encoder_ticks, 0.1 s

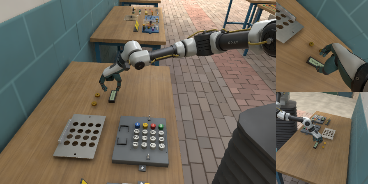R joints -7 67 86 51 -47 26, 422 -620 62, 0 0 -100, 92 -38 0, 43, tips 15 18 124, 24 76 125, 6 76 125, -10 40 66, -22 39 60. Torso joints 402. Base. Camera 566 179 608, -27 -77 -58, -95 32 2
1970,2807,3032,2633,1517,2349,43,15,18,124,24,76,125,6,76,125,-10,40,66,-22,39,60,402,0,0,2048

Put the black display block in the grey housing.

1981,2777,3003,2620,1526,2319,43,15,18,124,24,76,125,6,77,125,-9,40,66,-21,39,60,402,0,0,2048
